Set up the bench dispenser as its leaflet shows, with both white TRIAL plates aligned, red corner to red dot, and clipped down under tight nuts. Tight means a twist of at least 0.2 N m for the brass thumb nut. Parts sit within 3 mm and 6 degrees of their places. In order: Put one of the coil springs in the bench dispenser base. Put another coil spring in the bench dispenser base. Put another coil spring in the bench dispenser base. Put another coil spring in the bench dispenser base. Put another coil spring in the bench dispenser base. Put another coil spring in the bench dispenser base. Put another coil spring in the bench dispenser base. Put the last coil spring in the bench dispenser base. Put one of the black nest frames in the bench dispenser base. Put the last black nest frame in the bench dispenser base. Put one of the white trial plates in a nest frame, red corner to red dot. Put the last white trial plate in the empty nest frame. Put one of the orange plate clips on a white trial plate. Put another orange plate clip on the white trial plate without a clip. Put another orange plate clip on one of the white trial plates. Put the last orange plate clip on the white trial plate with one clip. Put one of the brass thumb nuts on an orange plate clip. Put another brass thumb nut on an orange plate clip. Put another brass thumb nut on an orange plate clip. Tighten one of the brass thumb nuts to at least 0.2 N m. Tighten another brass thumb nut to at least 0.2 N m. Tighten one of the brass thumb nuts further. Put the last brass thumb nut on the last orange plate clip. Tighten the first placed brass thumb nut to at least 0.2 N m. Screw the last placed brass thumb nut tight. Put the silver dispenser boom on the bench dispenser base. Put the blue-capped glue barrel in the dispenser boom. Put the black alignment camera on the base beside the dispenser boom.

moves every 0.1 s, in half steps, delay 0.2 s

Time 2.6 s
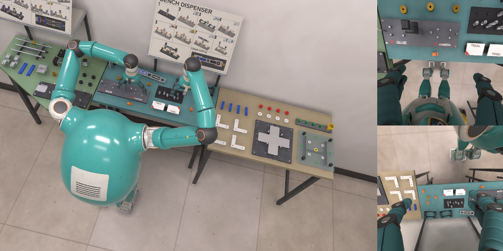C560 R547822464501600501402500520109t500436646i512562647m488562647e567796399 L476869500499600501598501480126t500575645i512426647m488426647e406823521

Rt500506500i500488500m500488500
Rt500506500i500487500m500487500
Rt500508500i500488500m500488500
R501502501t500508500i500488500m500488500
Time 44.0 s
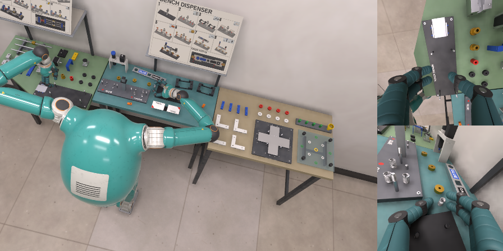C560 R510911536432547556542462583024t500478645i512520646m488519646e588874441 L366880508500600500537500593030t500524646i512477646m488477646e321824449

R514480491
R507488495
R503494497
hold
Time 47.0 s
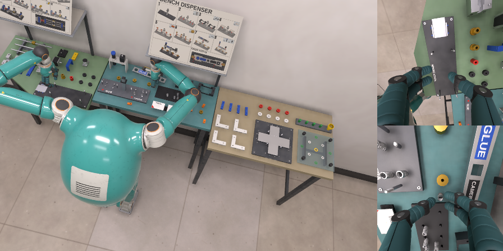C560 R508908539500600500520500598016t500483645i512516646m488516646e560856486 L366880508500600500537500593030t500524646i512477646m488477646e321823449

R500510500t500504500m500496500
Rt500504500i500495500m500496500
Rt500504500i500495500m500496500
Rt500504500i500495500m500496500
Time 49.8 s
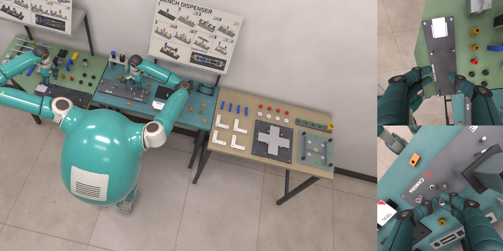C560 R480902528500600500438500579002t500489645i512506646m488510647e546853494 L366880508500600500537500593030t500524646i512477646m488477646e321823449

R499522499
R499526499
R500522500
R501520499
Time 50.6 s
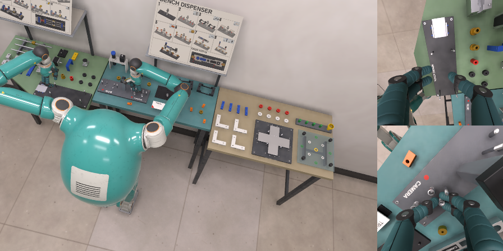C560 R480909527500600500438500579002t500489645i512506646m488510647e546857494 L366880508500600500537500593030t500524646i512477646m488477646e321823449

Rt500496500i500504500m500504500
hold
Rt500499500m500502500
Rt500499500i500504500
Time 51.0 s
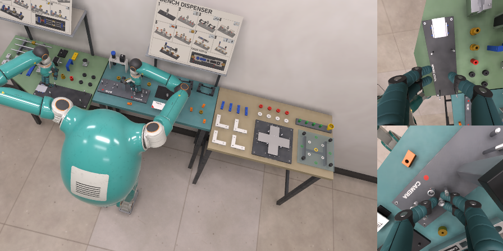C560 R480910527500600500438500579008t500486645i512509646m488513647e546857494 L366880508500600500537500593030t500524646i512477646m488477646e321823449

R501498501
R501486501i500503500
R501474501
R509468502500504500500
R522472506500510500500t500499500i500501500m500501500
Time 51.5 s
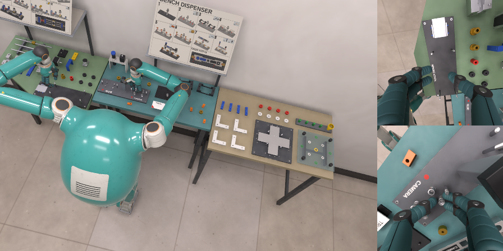C560 R480908528500600500438500579011t500485645i512513646m488514647e546857494 L366880508500600500537500593030t500524646i512477646m488477646e321823449

R552482511500524500500
R582492516500538500500i500502500
R607502509500550500500
R619506498500558500500t500499500m500501500
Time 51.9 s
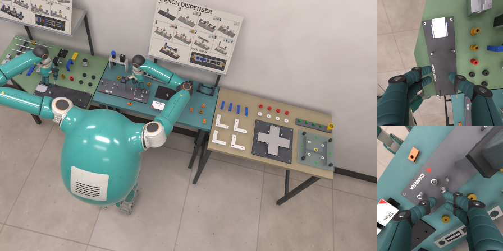C560 R486903529500600500446499584013t500484645i512514646m488515647e551854492 L366880508500600500537500593030t500524646i512477646m488477646e321823449

R620506488500558500500
R610504485499554499500
R591504485499546499500
R570504487500534500500
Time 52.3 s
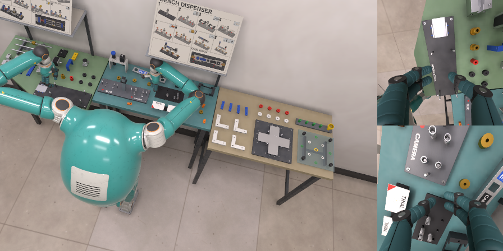C560 R511903529499600501484499599015t500483645i512515646m488515647e568853480 L366880508500600500537500593030t500524646i512477646m488477646e321823449

R548502491500524500500
R529500494499516499500e515488484
R515500498500508497500
R508500499501504499500
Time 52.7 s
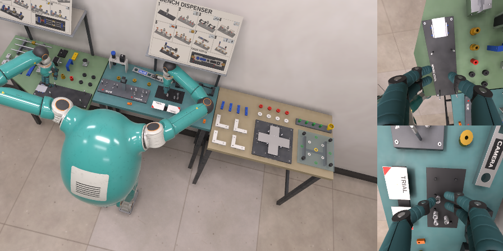C560 R527904526499600501512499599015t500483645i512516646m488516647e577852470 L366880508500600500537500593030t500524646i512477646m488477646e321823449

R506500500500502500500
hold
hold
hold
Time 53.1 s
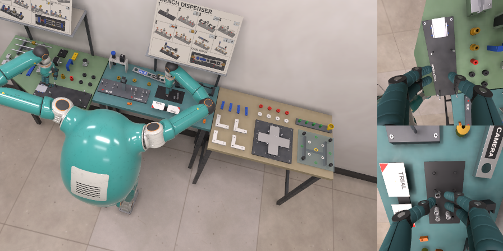C560 R530904525500600501517499599015t500483645i512516646m488516647e578851468 L366880508500600500537500593030t500524646i512477646m488477646e321824449

hold
R498504493500504500500
R496508489500506500500
R497518492500504500500
R498526496500502500500
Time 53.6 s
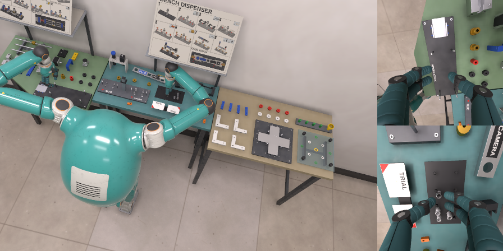C560 R529905524500600501519499598015t500483645i512516646m488516647e578851468 L366880508500600500537500593030t500524646i512477646m488477646e321824449

R499526499500502500500
R499522499t500504500i500497500m500495500
R499514499t500505500i500496500
R500504500i500496500m500494500
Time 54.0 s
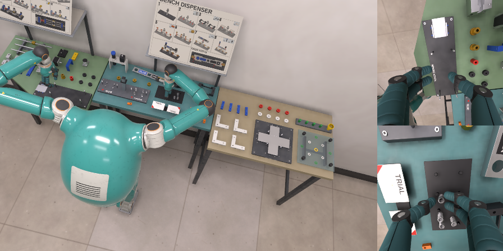C560 R529910523500600500521499598015t500483645i512515646m488516647e579853468 L366880508500600500537500593030t500524646i512477646m488477646e321824449

Rt500505500i500496500m500494500
Rt500505500i500496500m500494500
Rt500505500i500496500m500494499
Rt500502499i500499499m500498499
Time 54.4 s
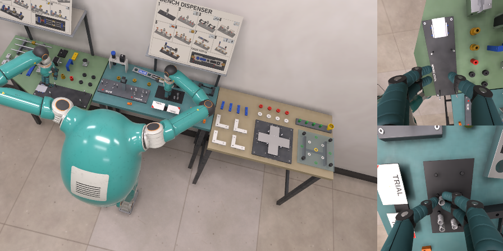C560 R529911523500600501520499598003t500489646i512511647m488508647e579854468 L366880508500600500537500593030t500524646i512477646m488477646e321824449

Rt500505497i500496498m500497498
R500498500
R500488500t500505498i500495499m500497499
R496476499
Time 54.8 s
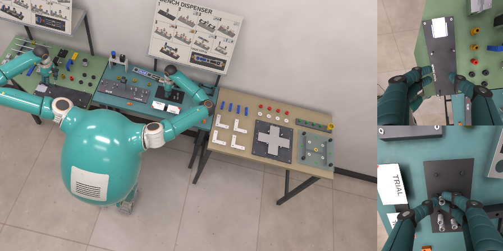C560 R529911523500600501520499598001t500490645i512511646m488507647e579854468 L366880508500600500537500593030t500524646i512477646m488477646e321824449

R475470492500498500500i500495498
R451470483500494500500i500494498m500497499
R420472472499492499500
R396474467499490499500
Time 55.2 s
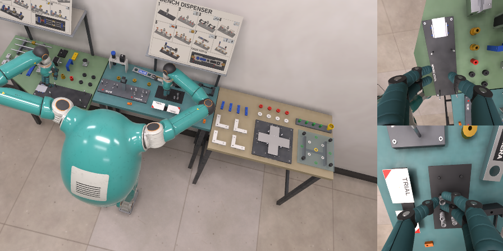C560 R525906522500600501519499598001t500491645i512511647m488506647e578852468 L366880508500600500537500593030t500524646i512477646m488477646e321824449

R384478465500488500500t500505498
R380482466500488500500
R381486472499488501500
R377488476499488501500e406494564
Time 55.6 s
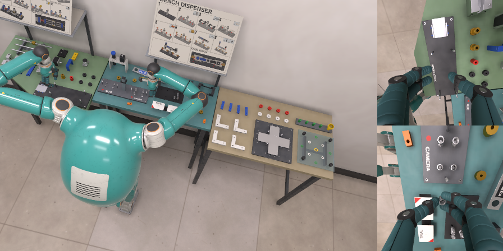C560 R502900515501600501511499599000t500491645i512510647m488506646e569852479 L366880508500600500537500593030t500524646i512477646m488477646e321824449

R377488479500488500500
R376490483500488500500
R376494495499488501500
R380496509499490501500
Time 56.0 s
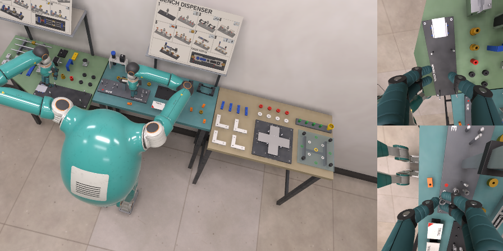C560 R474897510501600500502500600000t500491645i512510647m488506646e549851493 L366880508500600500537500593030t500524646i512477646m488477646e321823449

R399504533501492501500
R420512554501494501500
R450518563
R475520558
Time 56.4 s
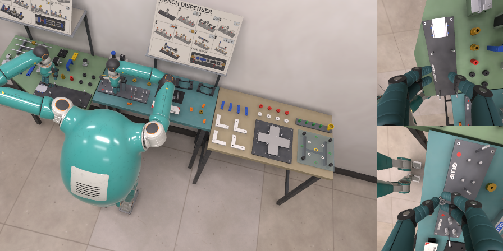C560 R450898515501600500495500600000t500491645i512510647m488506646e525850501 L366880508500600500537500593030t500524646i512477646m488477646e321824449

R491518543
R496512526
R498508514i500494497m500499500
R501504508
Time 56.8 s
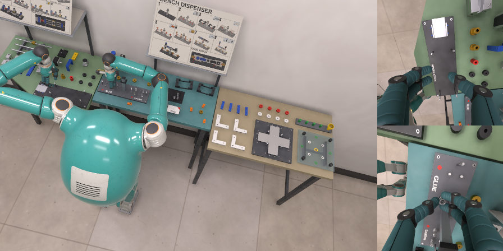C560 R445901526501600500494500600000t500491645i512510647m488506646e515851502 L366880508500600500537500593030t500524646i512477646m488477646e321824449

R502502504501500501500
hold
Rt500503499i500495499m500499500
hold
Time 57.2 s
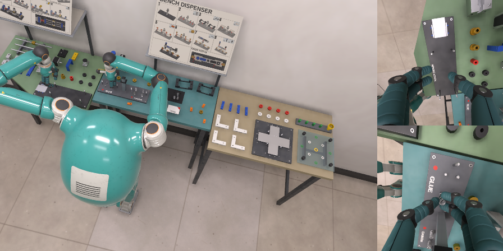C560 R445902528500600500494500600000t500491645i512510646m488506647e514851502 L366880508500600500537500593030t500524646i512477646m488477646e321824449

Ri500495498
hold
hold
R497510500
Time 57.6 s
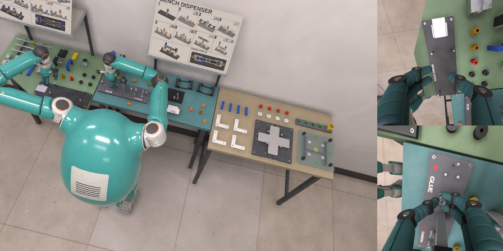C560 R445902528500600501494499600000t500490645i512510647m488506647e515851502 L366880508500600500537500593030t500524646i512477646m488477646e321824449

R496522499
R497524500
R500522500
R500520500
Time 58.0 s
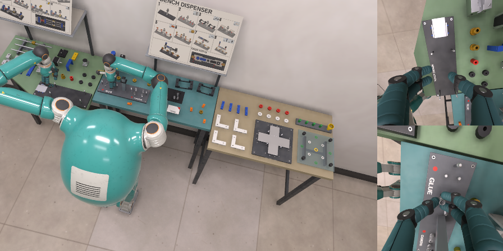C560 R444905527500600500494500600000t500490645i512510646m488506647e514853502 L366880508500600500537500593030t500524646i512477646m488477646e321824449

R501520499t500503499i500497499
Rt500501500i500499500m500501500
Rt500499500i500501500
R500506500t500497500i500502500m500503500
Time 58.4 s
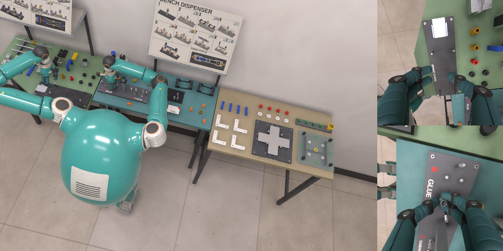C560 R444909527500600501494499600000t500491645i512510646m488505647e514855502 L366880508500600500537500593030t500524646i512477646m488477646e321823449

Rt500496500i500503500m500505501
Rt500495500i500504500m500506501
R500500500t500497500i500505500m500509500
Rt500498500i500503500m500506500
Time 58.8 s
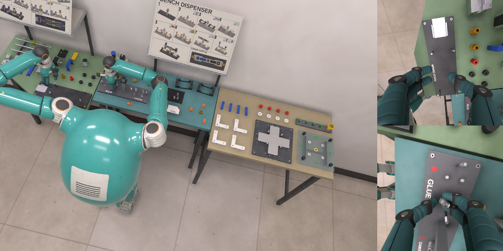C560 R444910527500600501494499600006t500487645i512513646m488508647e514855502 L366880508500600500537500593030t500524646i512477646m488477646e321824449

R500498500i500501500m500503500
R500486500i500498500
R500472500
R497464492500502500500
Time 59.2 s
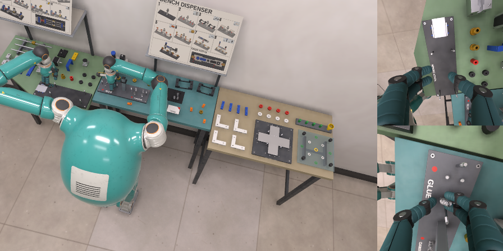C560 R444909527500600500494500600013t500485646i512516646m488515647e514855502 L366880508500600500537500593030t500524646i512477646m488477646e321824449

R496462478500506500500
R503460454499514499500
R514462435499522499500i500501500
R548474433500530500500
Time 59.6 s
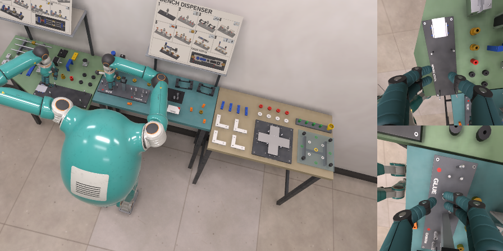C560 R444901524500600501498499600013t500485646i512514646m488515647e514851502 L366880508500600500537500593030t500524646i512477646m488477646e321824449

R583490443500538500500
R611500462499542499500
R622504483499542499500t500499500m500501500
R626508502499542499500
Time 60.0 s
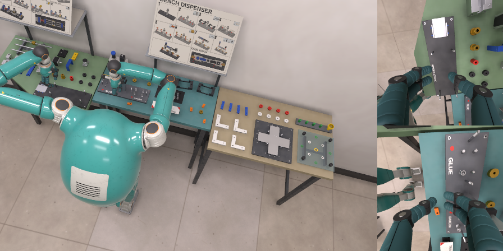C560 R456896510500600501522499597013t500485646i512515646m488515647e527850501 L366880508500600500537500593030t500524646i512477646m488477646e321824449

R627508514499540499500
R626508518499540499500
R623510521499540499500
R622510525499540499500
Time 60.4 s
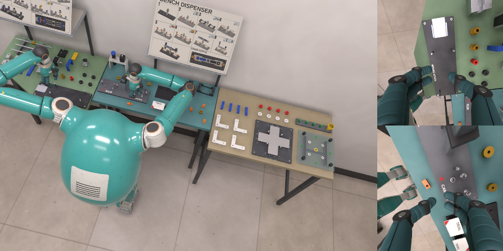C560 R484898511500600501551499586014t500484646i512515646m488515647e552851491 L366880508500600500537500593030t500524646i512477646m488477646e321824449

R621510529500538500500
R621512532500538500500
R620512537500538500500t500499500i500501500
R613512536501536499500
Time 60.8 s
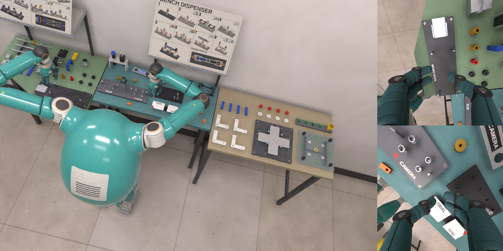C560 R512900516500600500575500566014t500484646i512515646m488515647e571851476 L366880508500600500537500593030t500524646i512477646m488477646e321824449

R604512533501534499500e530488457
R584508526500528500500
R565506520500522500500
R543506514501514499500
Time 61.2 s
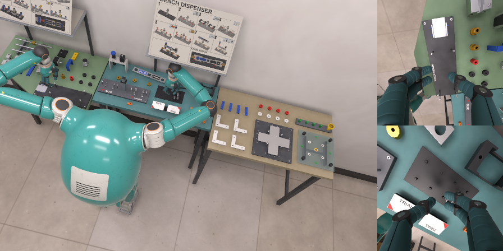C560 R536902523500600500590500544016t500483646i512516646m488515647e581850465 L366880508500600500537500593030t500524646i512477646m488477646e321823449

R526502510501508499500
R514502505
R507502501499502499500
R503500500
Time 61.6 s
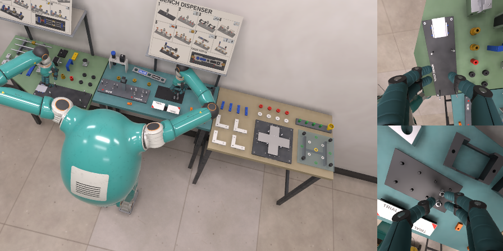C560 R545903526500600500594500535016t500483646i512516647m488515647e583849461 L366880508500600500537500593030t500524646i512477646m488477646e321823449

R501500501
hold
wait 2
R496508502501504501500
R495518503503506500500
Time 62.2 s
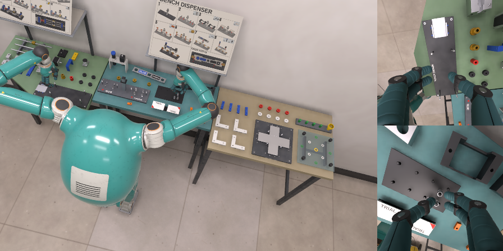C560 R546904526501600500594499535016t500483646i512516647m488515647e583849461 L366880508500600500537500593030t500524646i512477646m488477646e321823449

R496526504501506499500
R497528503
R499524501
R500518500t500504500i500496500m500495500
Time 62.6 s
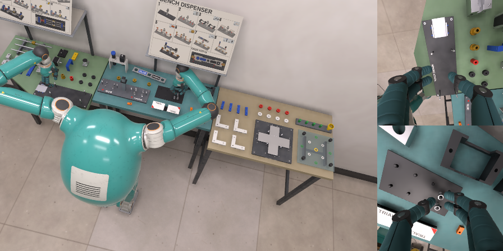C560 R545907527501600501595499531016t500483646i512516647m488515647e582851462 L366880508500600500537500593030t500524646i512477646m488477646e321823449

Rt500505500i500495500m500494500
Rt500505500m500494499
Rt500505500i500495500m500494499
R500500500t500505500i500495500m500494500
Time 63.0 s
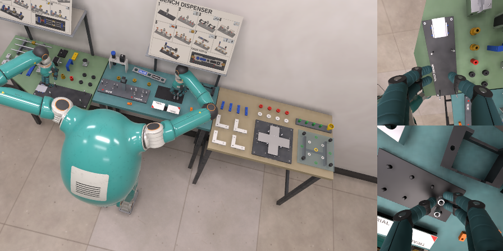C560 R545911527501600501595499531010t500486646i512513646m488512647e582852462 L366880508500600500537500593030t500524646i512477646m488477646e321823449

Rt500501500i500495500
Rt500503498i500499499m500499499
Rt500506497i500497498m500497498
R500498500t500507497m500498498
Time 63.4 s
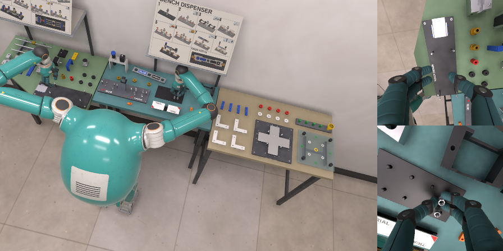C560 R545911527501600501595499531003t500489646i512510647m488508647e582852462 L366880508500600500537500593030t500524646i512477646m488477646e321823449

R499488501i500495498m500496498
R493478502
R469476508
R440482514500498500500
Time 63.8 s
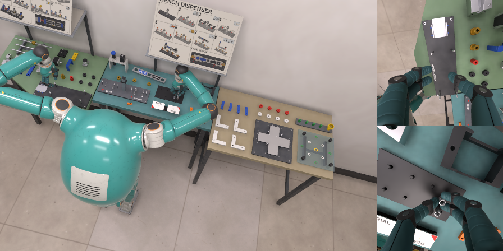C560 R545910527501600501595499531001t500490645i512510647m488507646e582852462 L366880508500600500537500593030t500524646i512477646m488477646e321823449

R409490521500496500500
R388498527500494500500
R378500529500494500500
R376502529500496500500e420508576
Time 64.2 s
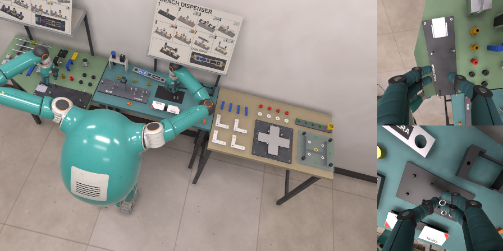C560 R532906530501600501595499532000t500491645i512510647m488506646e577853470 L366880508500600500537500593030t500524646i512477646m488477646e321823449

R376502529500496500500e414504570
R374502527500494500500e409504564
R374504527500494500500
R374502525500494500500
